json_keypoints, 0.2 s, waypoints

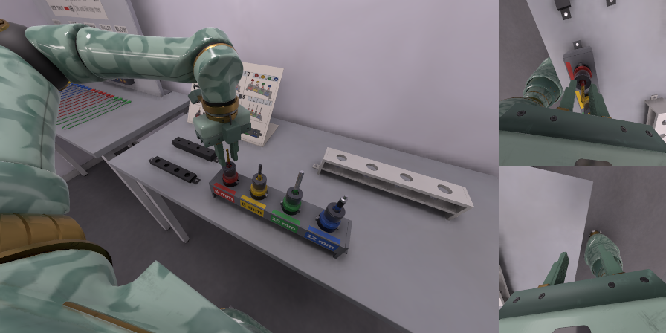R 314 -403 1053, 0 0 -100, -92 -40 0, 55. L 408 233 1025, 0 -1 -100, 89 -45 0, 24. Base. Head 28 46. Camera 163 38 1311, 61 33 -72, 48 -88 0
{"right": {"points": [314.0, -402.6, 1172.7, 348.0, -388.0, 1052.5, 279.1, -417.7, 1052.8]}, "left": {"points": [407.4, 234.1, 1145.1, 427.3, 223.2, 1025.2, 387.8, 243.2, 1025.0]}, "base": [0.0, 0.0, 0.000], "head": [0.497, 0.799]}

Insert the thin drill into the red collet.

{"right": {"points": [313.7, -402.7, 1173.1, 348.4, -387.3, 1053.2, 279.4, -417.1, 1053.0]}, "left": {"points": [407.4, 232.2, 1144.5, 431.2, 220.9, 1024.5, 384.1, 244.5, 1024.5]}, "base": [-0.1, -0.2, -0.001], "head": [0.495, 0.799]}
